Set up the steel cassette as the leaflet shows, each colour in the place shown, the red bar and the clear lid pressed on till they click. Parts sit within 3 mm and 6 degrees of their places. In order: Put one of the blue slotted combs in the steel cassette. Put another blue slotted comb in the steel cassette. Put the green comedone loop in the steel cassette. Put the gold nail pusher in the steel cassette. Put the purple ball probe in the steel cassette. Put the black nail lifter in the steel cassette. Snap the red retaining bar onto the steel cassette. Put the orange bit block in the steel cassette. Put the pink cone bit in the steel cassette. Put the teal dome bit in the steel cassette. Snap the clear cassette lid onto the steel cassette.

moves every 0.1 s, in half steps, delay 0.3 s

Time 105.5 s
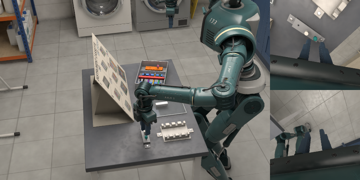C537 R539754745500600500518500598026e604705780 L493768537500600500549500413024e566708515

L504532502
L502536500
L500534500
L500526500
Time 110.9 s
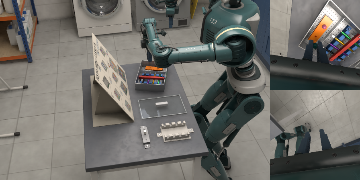C537 R539754745500600500518500598026e604705780 L503768674497600500520500402012e517717600

L500516500
L500512500
L500508500
L500508500
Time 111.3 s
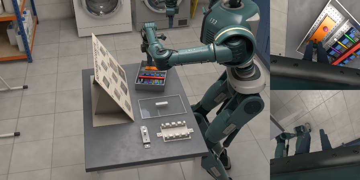C537 R539754745500600500518500598026e604705780 L503774674497600500520500402012e517719600

L498512498
L498514498e500500496
L498510500
L498506500
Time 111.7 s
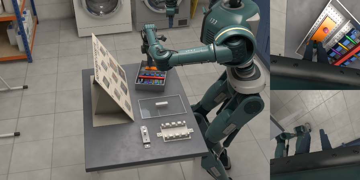C537 R539754745500600500518500598026e604705780 L504775674497600500520500402012e517720600

L498508500
hold
hold
L500500500
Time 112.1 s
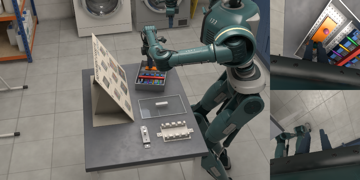C537 R539754745500600500518500598026e604705780 L503777674497600500520500402012e517720600

hold
hold
hold
L500500500500500500510
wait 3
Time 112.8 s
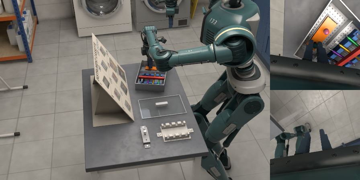C537 R539754745500600500518500598026e604705780 L503777674497600500520500402012e517720600

L500494500
L498476500
L499456492500500500520
L504442474
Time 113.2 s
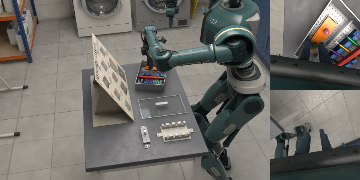C537 R539754745500600500518500598026e604705780 L503777674497600500520500402022e517720600

L508446449
L511468423500502500500
L512492403500504498500
L513506394
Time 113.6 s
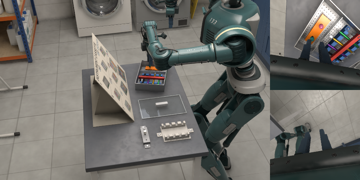C537 R539754745500600500518500598026e604705780 L504766669497600500520500402022e516716594

L515508394500502498500
L517508396500504498500e523500398
L515508396e530494401
L515508394498502498500
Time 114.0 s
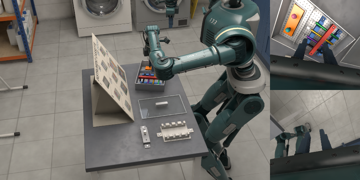C537 R539754745500600500518500598026e604705780 L507766647497600500518501402042e517717572

L515510394498502496500
L515508396
L515508396500504498500
L515508396
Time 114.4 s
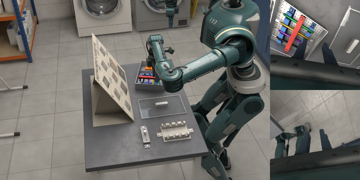C537 R539754745500600500518500598026e604705780 L510767624499600500516500401042e525716550

L512508405
L509506421498502498500
L509504443
L504502472
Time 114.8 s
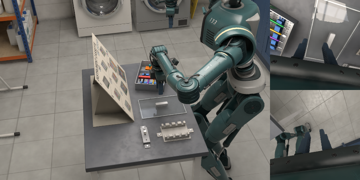C537 R539754745500600500518500598026e604705780 L513769603499600500515500401042e540715532

L501500492
L500500500500500500500
hold
L500506500
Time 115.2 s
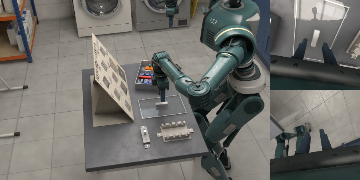C537 R539754745500600500518500598026e604705780 L514769595500600499514499401042e546714527

L500520500498502500500
L500532500
L500538500
L500538500
L500532500
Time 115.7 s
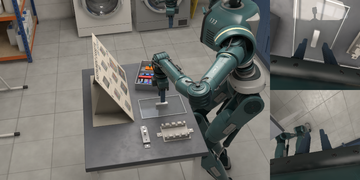C537 R539754745500600500518500598026e604705780 L514772595500600499513499401042e546715527

L500524500
L500514500
L500508500
L500504500
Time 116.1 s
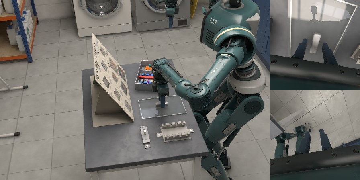C537 R539754745500600500518500598026e604705780 L514780595500600499513499401042e546718528

hold
L500502500500500500460
L500502500500500500460
L500502500500500500460
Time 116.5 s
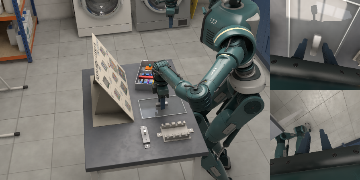C537 R539754745500600500518500598026e604705780 L514781595500600499513499401041e546718528

hold
hold
hold
L500500500
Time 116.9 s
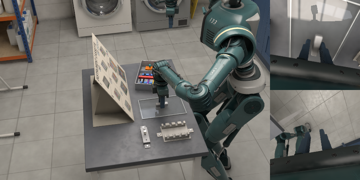C537 R539754745500600500518500598026e604705780 L514781595500600499513499401018e546718527

L500484500
L500462500e496478498
L498434502
L499416508500498500500
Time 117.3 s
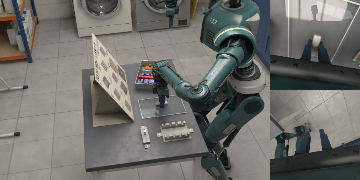C537 R539754745500600500518500598026e604705780 L514780595500600499513499401017e546718527

L498426520500486500500
L495446537500472500500
L490472551500464500500
L489490559500464500500
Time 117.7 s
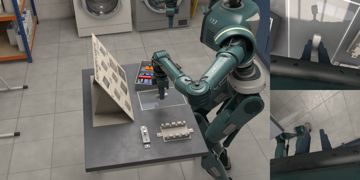C537 R539754745500600500518500598026e604705780 L514765597499600499517499401017e544712528

L491500563500464500500
L491502563500464500500
L491504563500462500500
L491506563500462500500
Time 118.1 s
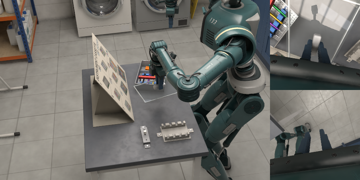C537 R539754745500600500518500598026e604705780 L512762609500600499542499409017e534713537

L491506563500464500500e466504551
L491504563502464500500e469504557
L489502561502462500500e473504555
L489504563500462500500
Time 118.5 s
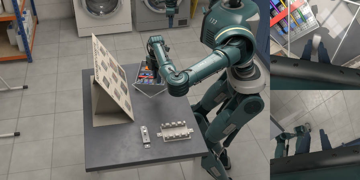C537 R539754745500600500518500598026e604705780 L510763623500600499566499425017e526715550

L491504563500464502500
L491504563500464502500
L491504561500462500500
L491504561500462500500
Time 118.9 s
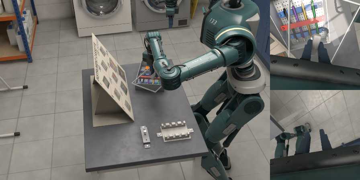C537 R539754745500600500518500598026e604705780 L508764636500600499584500446017e520716562

L491504561500464500500
L491502557502466500500
L493502539502478502500
L497500516500492502500
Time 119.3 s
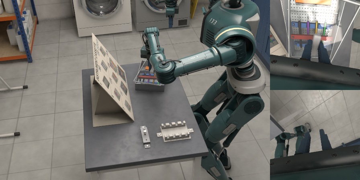C537 R539754745500600500518500598026e604705780 L506765649500600499596499472017e517717575

hold
hold
L502504498498500498500
L504508496496500496500
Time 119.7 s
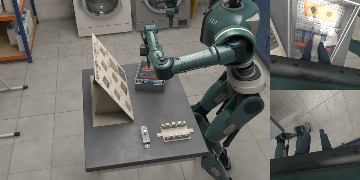C537 R539754745500600500518500598026e604705780 L505765655500600500598500482017e516718580

L504510496496500496500
L502510498496500496500
L500510500
L500510502
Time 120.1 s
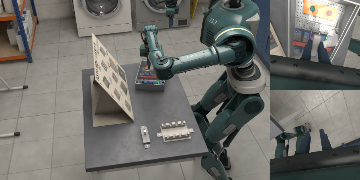C537 R539754745500600500518500598026e604705780 L506767654502600498598498482017e516718581

L498506502
L498502504
L498498504
L498498504
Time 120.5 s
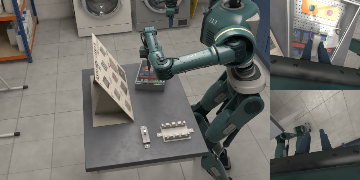C537 R539754745500600500518500598026e604705780 L506769654503600496598497482017e516719582

L498502502502500502500
L498506500505500506500
L500508500506500505500
L500508500505500506500
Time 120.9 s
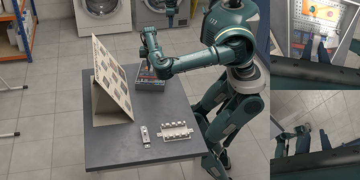C537 R539754745500600500518500598026e604705780 L506769655502600497598497481017e516719582

L500508500
L500510500
L500512500
L500516500
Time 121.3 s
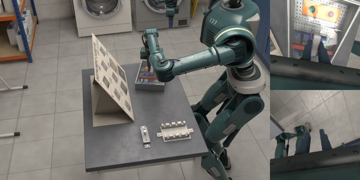C537 R539754745500600500518500598026e604705780 L506771655499600500598501481017e517720580

L500522500
L500526498
hold
hold
L500514500
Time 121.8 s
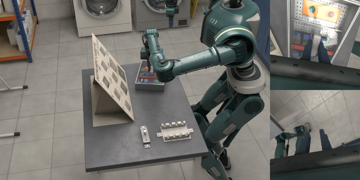C537 R539753745500600500518500598026e604705780 L506771654499600500598501481017e517721580

L500504500
L500502500
hold
hold
hold
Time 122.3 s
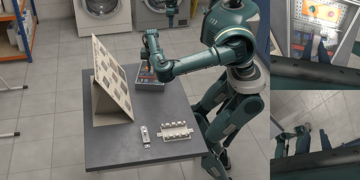C537 R539754745500600500518500598026e604705780 L506771654499600500598501481017e517721580

L500500500
hold
hold
hold
L500500500500500500516
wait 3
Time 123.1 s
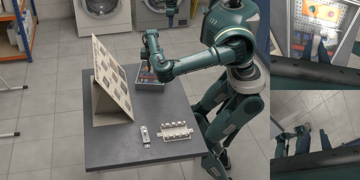C537 R539754745500600500518500598026e604705780 L506771654498600500598501481020e517721580

hold
L500484500
L500460498500500500517
L501434492
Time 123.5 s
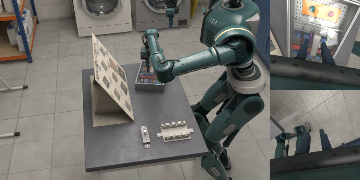C537 R539754745500600500518500598026e604705780 L506771654499600500598501481033e517721580

L504418482500500500535
L511416467e497452468
L518422452e502440450
L518438450e506450449
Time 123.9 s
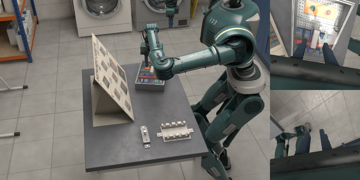C537 R539754745500600500518500598026e604705780 L506758652498600500598502481053e516715578

L514456459e507458461
L510478475500500498500e504474476
L503492492
hold
